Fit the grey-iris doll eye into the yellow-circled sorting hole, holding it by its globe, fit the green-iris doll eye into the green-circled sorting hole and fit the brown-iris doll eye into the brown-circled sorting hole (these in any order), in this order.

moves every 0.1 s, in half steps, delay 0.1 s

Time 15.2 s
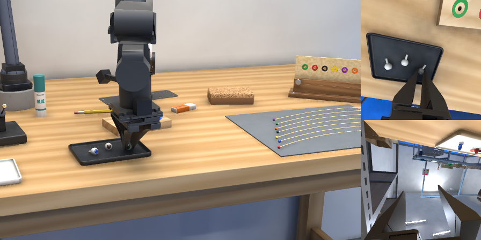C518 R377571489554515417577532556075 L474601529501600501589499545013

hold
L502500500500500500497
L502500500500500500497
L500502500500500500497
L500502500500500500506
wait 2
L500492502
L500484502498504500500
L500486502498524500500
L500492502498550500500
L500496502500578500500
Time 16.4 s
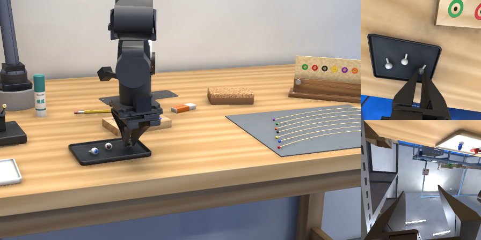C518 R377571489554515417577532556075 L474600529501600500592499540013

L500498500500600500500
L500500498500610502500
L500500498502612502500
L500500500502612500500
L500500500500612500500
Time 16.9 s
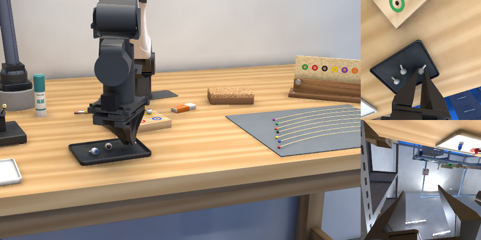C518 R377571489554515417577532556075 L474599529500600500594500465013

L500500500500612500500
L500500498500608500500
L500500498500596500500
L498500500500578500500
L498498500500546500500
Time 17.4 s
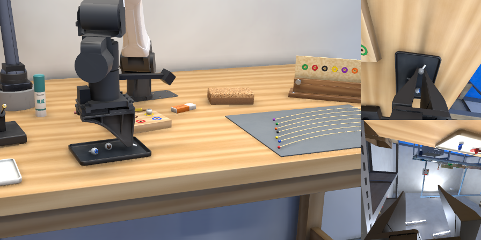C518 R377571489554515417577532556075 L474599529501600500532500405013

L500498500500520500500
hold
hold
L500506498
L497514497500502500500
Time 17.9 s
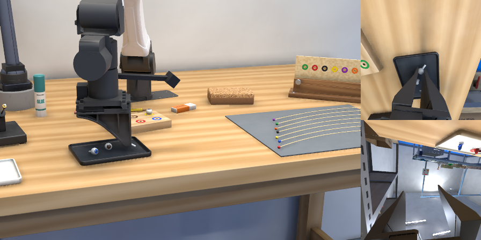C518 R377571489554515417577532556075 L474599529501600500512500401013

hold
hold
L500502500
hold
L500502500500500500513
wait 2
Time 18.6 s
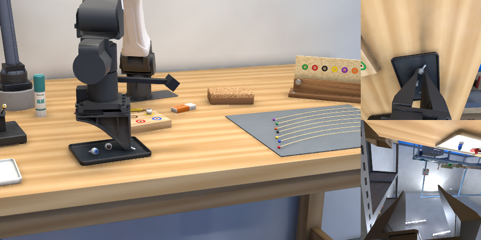C518 R377571489554515417577532556075 L474601529501600500512500401014

hold
hold
hold
L500488500497500497500
L500474500496500491500
L502470498493500485500
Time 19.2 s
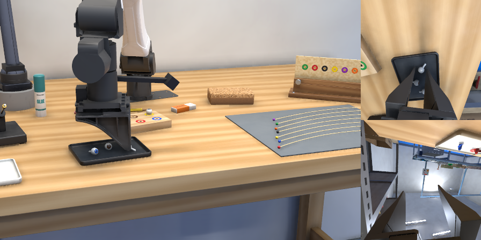C518 R377571489554515417577532556075 L473600529502600499512499401026

L503476497492496483500
L502486500491474488500
L502494500491448496500
L500498500490422502500
L498500500489402505500
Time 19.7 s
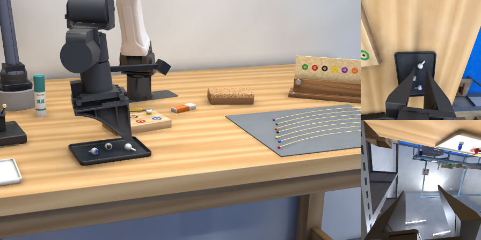C518 R377571489554515417577532556075 L474596529511599495533491406026

L500500502489392505500
L502500500487388505500
L500500500487388505500
L500500500487388507500
L500500500487388507500
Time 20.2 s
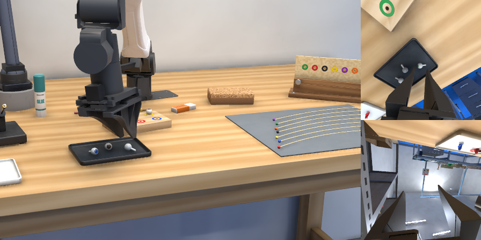C518 R377571489554515417577532556075 L474596529512599495594487467026

L500500500487388505500
L500500500489388505500
L500500500487388507500
L500500500487390507500
L500500500487390505500
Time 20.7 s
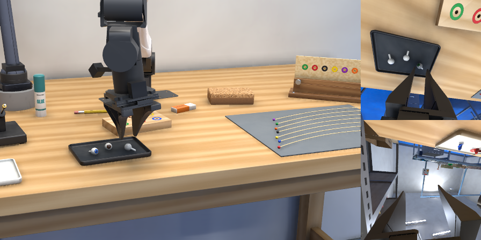C518 R377571489554515417577532556075 L474596529511599495583494556026

L500498498489402505500
L500498498490424502500
L502498498487456488500
L502498498484480475500
L502498498482494465500
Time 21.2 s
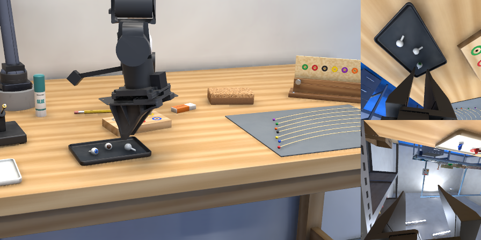C518 R377571489554515417577532556075 L474596529517598493535501594026

L501498496481498461500
L499496496481500461500
L499498496484500463500
L500504498487500468500
L500512498489500476500
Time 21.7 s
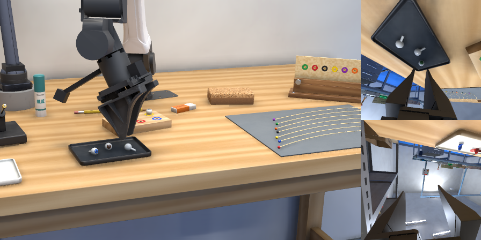C518 R377571489554515417577532556075 L474595528545587480534504594026

L500510498493500485500
hold
hold
hold
L504510501
L506520501
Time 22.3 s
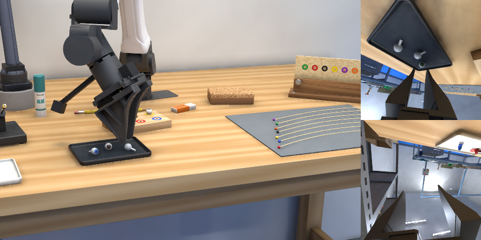C518 R377571489554515417577532556075 L474597528552582477535504594026

L506522501502500500500
L504520499
L502514500
hold
hold
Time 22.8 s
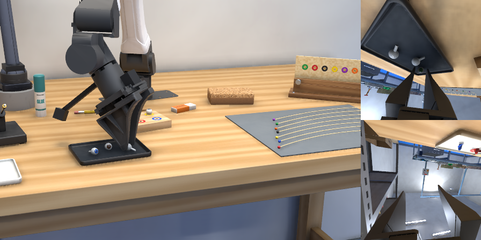C518 R377571489554515417577532556075 L475601528553582477535504594026

hold
L498500500
L496500501500500500500
hold
L498500500
L500500500500500500484
L500500500
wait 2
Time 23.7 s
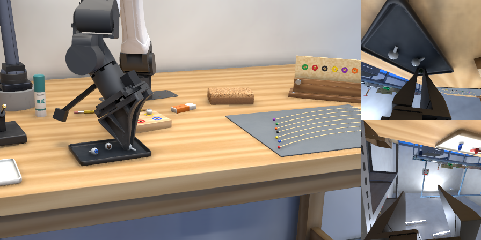C518 R377571489554515417577532556075 L474601528553582477535504594013

hold
L500500500500500500497
L500500500500500500497
L498500500500500500506
hold
L500500500
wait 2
L501480504499496504500
L502464508498492511500
L498466517498488521500
L495480526498482529500
L496488529498480535500
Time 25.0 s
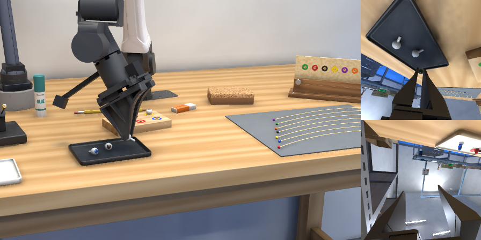C518 R377571489554515417577532556075 L474596530546586479529507596013

L496490529498480537500
L494490530498478537500
L495490532498478537500
L494492530498478537500
L494492528498478535500
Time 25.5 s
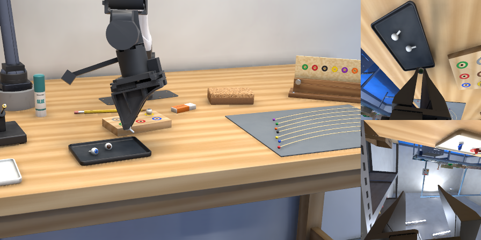C518 R377571489554515417577532556075 L473594537522596484508515599013

L494490528496478536500
L494490528496478538500
L494492530498478537500
L494494530498478537500
L494494528498478537500
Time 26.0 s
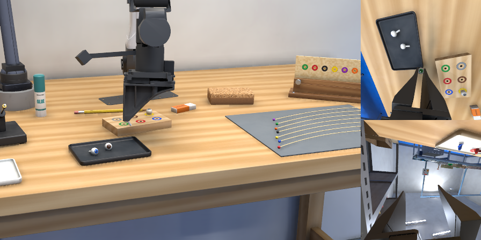C518 R377571489554515417577532556075 L472592544495599483486516598013

L494492528496480538500
L494492528496480538500
L494492528498478535500
L496494528498478537500
L496494528498478537500
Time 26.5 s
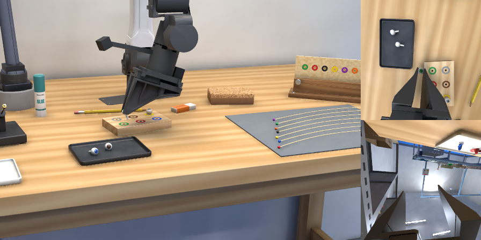C518 R377571489554515417577532556075 L471590551470593478465510593013

L496494528496478538500
L497496525498478535500
L498508519498484529500
L499520513498490519500
L497518507498494511500
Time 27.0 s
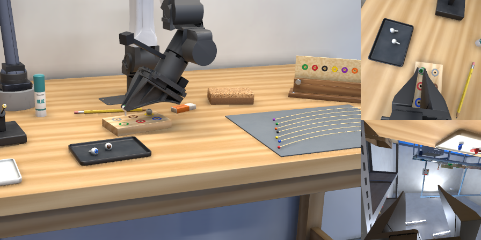C518 R377571489554515417577532556075 L470591557450581471450500587013

hold
hold
L500500500
L500502500
L495508503502500502500
L493514506504502501500
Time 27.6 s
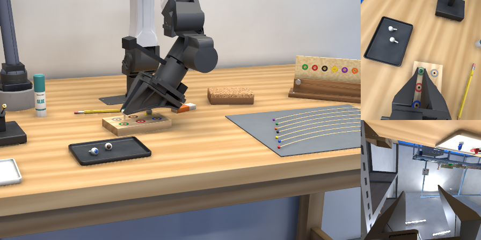C518 R377571489554515417577532556075 L470593558448580470448499586013

L495512505
hold
hold
hold
L502504500
L504506501
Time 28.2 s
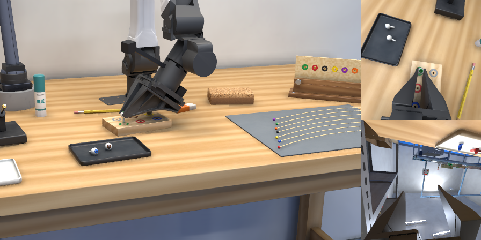C518 R377571489554515417577532556075 L469595558447580471449497586013

L502506502
L502508500
L500508500
L500508500
hold
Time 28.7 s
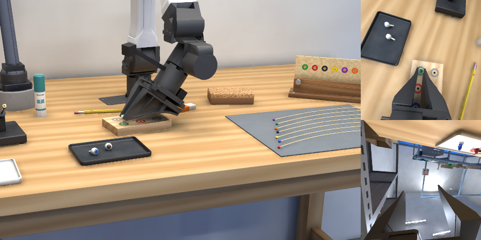C518 R377571489554515417577532556075 L469596558447580471449497586013

hold
hold
L500504502
L500508502
L500508500
L500508500
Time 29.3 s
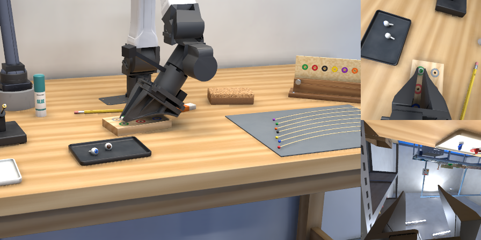C518 R377571489554515417577532556075 L469597559447580471449497586013

hold
hold
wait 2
L500502500500500498511
hold
hold
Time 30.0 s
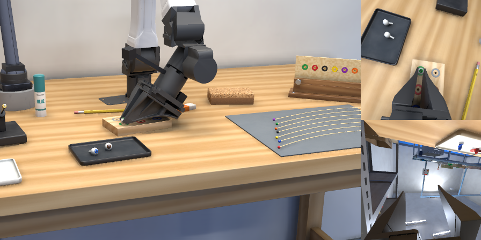C518 R377571489554515417577532556075 L469598558447580471449497586017

hold
hold
hold
L500482498500504498500
L497466495499510496500
L495470487498522490500
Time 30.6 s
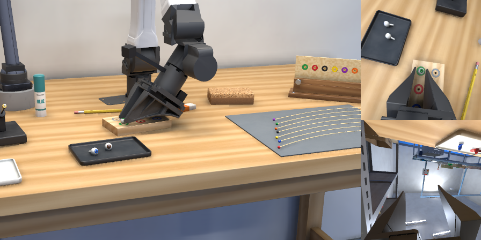C518 R377571489554515417577532556075 L469596558448580472450498587024

L494486481497532484500
L495496477496538482500
L495498477496538482500
L495498477496538482500
L495500477496538482500
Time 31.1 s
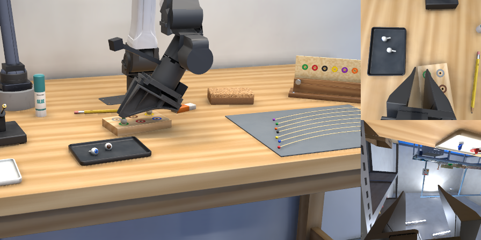C518 R377571489554515417577532556075 L468593553452586483475506597024

L495502477496540482500
L495502477494540483500
L497500476494540483500
L496500474496540482503
L496502474496538482500
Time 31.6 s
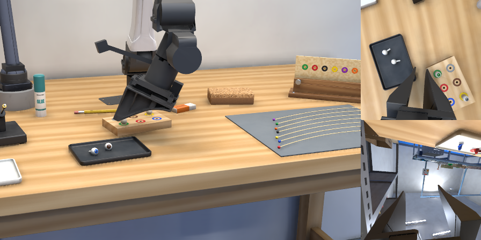C518 R377571489554515417577532556075 L467593547460591493508511599025

L496502474496538482500
L496502474494540483500
L494504475494540483500
L494504475496540482500
L496504472496538482500
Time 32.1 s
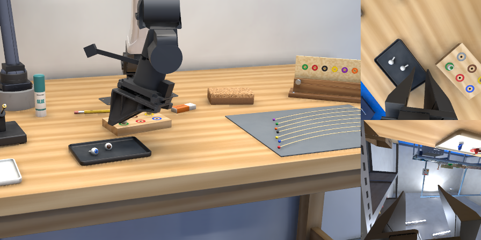C518 R377571489554515417577532556075 L465593541472596500540512591027

L498504474496538482500
L498506474494540483500
L498506474494540483500
L496506474496538482500
L494506475496538480500
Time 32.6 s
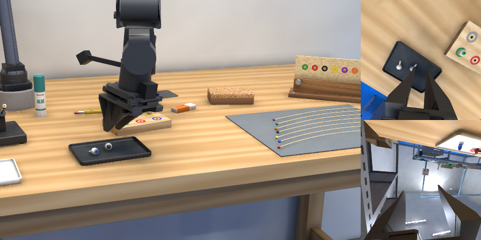C518 R377571489554515417577532556075 L465594534487599502568507573027

L494508475496538482500
L497514476495534485500
L498518480495526489500
L499514488
L501508496500506498500
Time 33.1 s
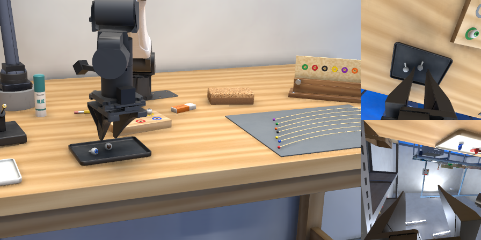C518 R377571489554515417577532556075 L464597529499600500585501553027

hold
hold
L504508499
L505516497
L505520497
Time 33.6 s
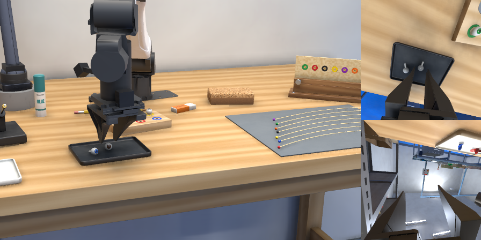C518 R377571489554515417577532556075 L464598529499600500585500552027

L504520499
L502514502
hold
hold
hold
L500502500502500498483
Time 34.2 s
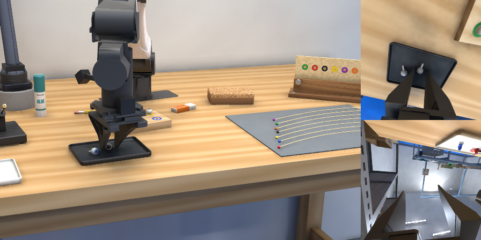C518 R377571489554515417577532556075 L465601529499600500585500552027

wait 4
L502502500500500500497
L502502500500500500497
L500502500500500500506
hold
hold
hold
L500492500
L498486500500496500500
L498486500500474500500
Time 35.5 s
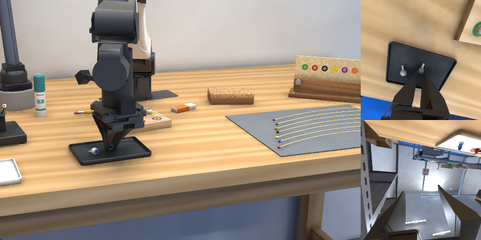C518 R377571489554515417577532556075 L465601529500600501585500552013

L500492500500448500500
L500498500500420500500
L500500500500398500500
L500498500500386500500
L500498498500386500500
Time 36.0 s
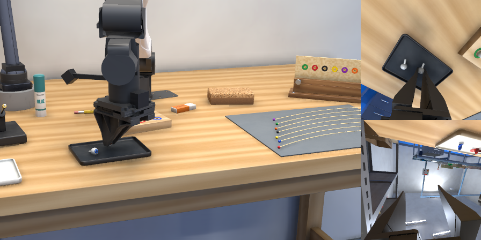C518 R377571489554515417577532556075 L465599529500600501552499585013

L502498498500400500500
L502500498500422500500
L500500500500452500500
hold
hold
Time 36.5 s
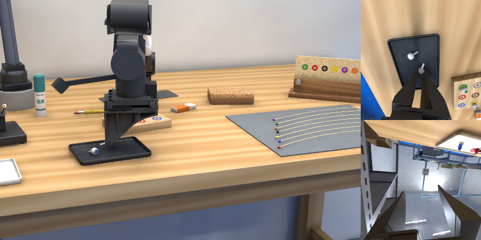C518 R377571489554515417577532556075 L465599529500600501483499598013

hold
L498506498
L496512499
L496512499
hold
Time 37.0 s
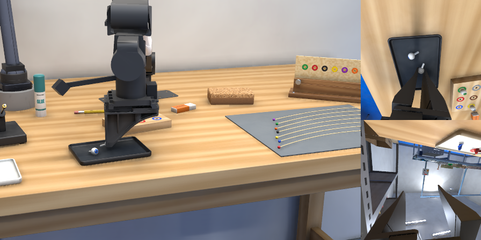C518 R377571489554515417577532556075 L464600529500600501480499598013

hold
hold
L500500498500498500513
hold
L498500498500500500500
hold
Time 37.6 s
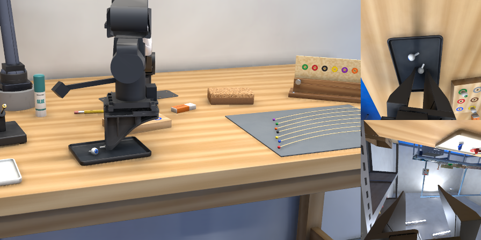C518 R377571489554515417577532556075 L464601528500600501480499598026

hold
L500500500
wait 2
L500486500501500504500
L502472500500500510500
L498468500500500516500
L498474500500504520500
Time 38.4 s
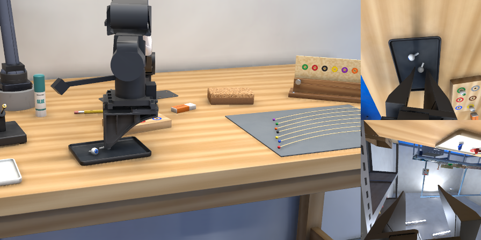C518 R377571489554515417577532556075 L464599528497600501480498598026

L498484500499528515500
L500494500493556508500
L500500502490586502500
L498500502488608503500
L502500502486618503500
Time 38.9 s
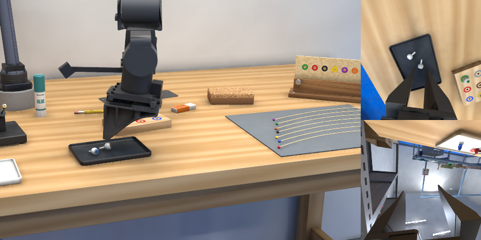C518 R377571489554515417577532556075 L464596528488599501512500599026

L502500500486622503500
L500500500484622501500
L500500500484622501500
L500500500486622503500
L500502500486622503500
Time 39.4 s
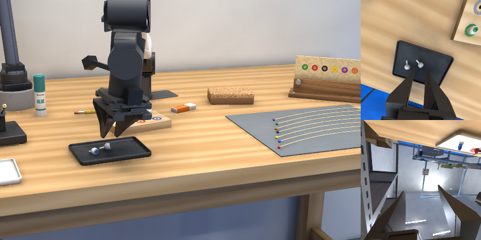C518 R377571489554515417577532556075 L464595529488599501590510543026

L500502500486622501500
L500502500486622501500
L500500500486624501500
L500500500484624501500
L500498498484622503500
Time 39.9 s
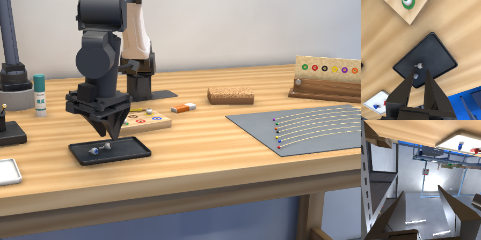C518 R377571489554515417577532556075 L464596529488599502583511446026

L498498498486618503500
L498498500488604501500
L500500500489584505500
L500498500491550516500
L496496501495522532500
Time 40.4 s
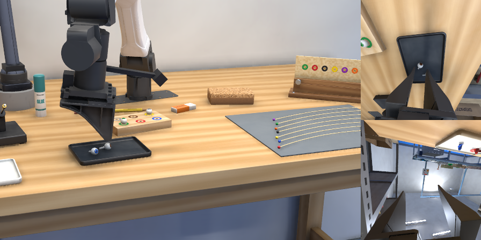C518 R377571489554515417577532556075 L464596529487599502510503401026

L498496502498506539500
L499498504501500543500
L499500504501500543500
L498498502501500543500
L500506502500500537500
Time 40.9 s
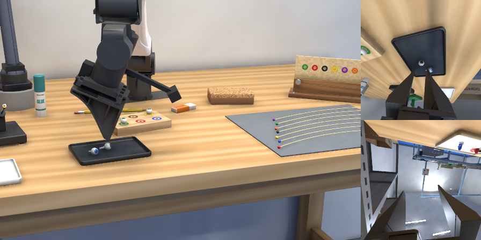C518 R377571489554515417577532556075 L464595529459591502499502400026

L502514500500500527500
L502512500500500516500
hold
hold
L494510501500500500500
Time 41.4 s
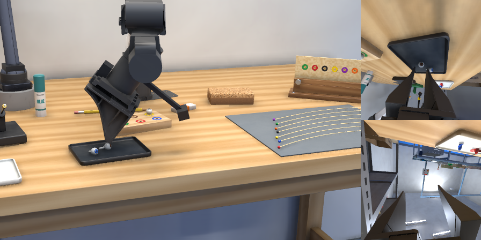C518 R377571489554515417577532556075 L464597529442581502499502400026

L490518502
L492522502
L496520501
L498514500
hold
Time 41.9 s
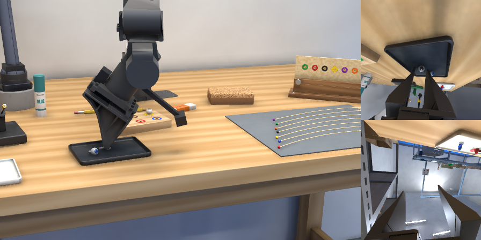C518 R377571489554515417577532556075 L463600530442581502499502400026

hold
hold
L500502500502500500484
hold
hold
hold
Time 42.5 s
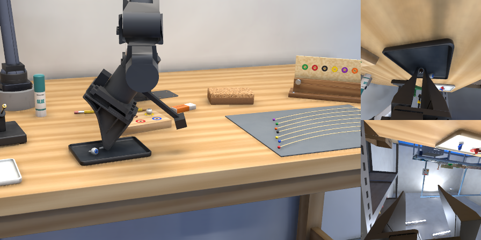C518 R377571489554515417577532556075 L463601530442581503499503400013

hold
L500502500500500500497
L500502500500500500497
L500500500500500500506
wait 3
L497482507499502496500
L495464515500504492500
L493468532500510482500
L488484546498516472500
L489494554497520468500
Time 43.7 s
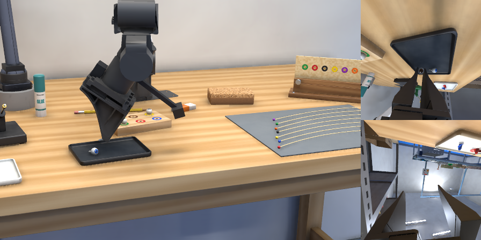C518 R377571489554515417577532556075 L462597532447585504496502400013

L494494557497520466500
L496494556496520464500
L500494553494520464500
L503494553492520465500
L505494552490520465500
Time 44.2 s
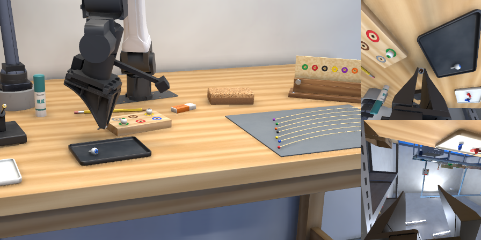C518 R377571489554515417577532556075 L460595545473596508480502402013

L509494551488520466500
L513492548488520466500
L516492546486520466500
L517494541484518467500
L521494538482518467500
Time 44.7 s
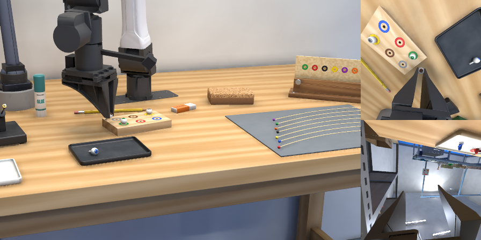C518 R377571489554515417577532556075 L463594557502600501464502407013

L523492538482518467500
L522492536481520469500
L524492534479520470500
L525492529477518470500
L526492527477518470500
